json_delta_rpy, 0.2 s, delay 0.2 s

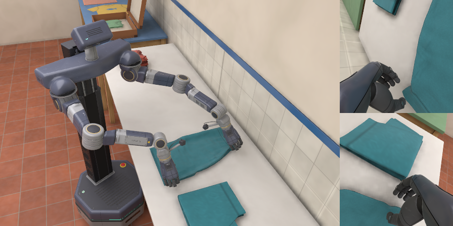R 631 10 57, -16 31 -94, 86 -42 -29, 41, tips 15 19 124, 21 75 125, 4 75 126, -13 75 122, -28 77 109. L 702 414 60, -1 53 -85, -86 43 28, 35, tips 15 -22 124, 21 -72 125, 4 -72 125, -12 -72 121, -28 -74 110. Base. Camera 1283 -710 1226, -54 57 -62, 71 70 1

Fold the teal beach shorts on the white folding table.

{"right": {"position": {"x": -1.2, "y": -1.5, "z": 13.8}, "rotation": {"roll": -1.6, "pitch": -1.3, "yaw": 2.9}}, "left": {"position": {"x": -1.9, "y": -1.3, "z": 11.8}, "rotation": {"roll": -2.5, "pitch": -1.5, "yaw": -1.0}, "grip": 0.39, "index": {"index_x": 0.1, "index_y": -1.3, "index_z": 0.0}, "middle": {"middle_x": 0.0, "middle_y": -0.9, "middle_z": 0.0}, "little": {"little_x": -0.8, "little_y": -1.2, "little_z": 0.0}}}
